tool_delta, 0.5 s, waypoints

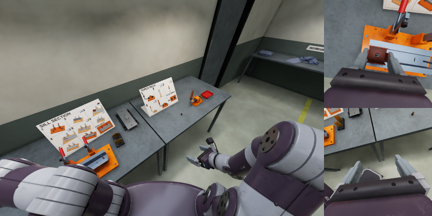R 188 597 265, -39 73 56, 83 0 56, 94. L -610 712 169, -27 90 34, 78 0 62, 55. Base. Camera 1708, 0 69 73, 100 0 0

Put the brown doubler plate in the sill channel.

R500500500500500500500 L486503530500500500490 B500500500
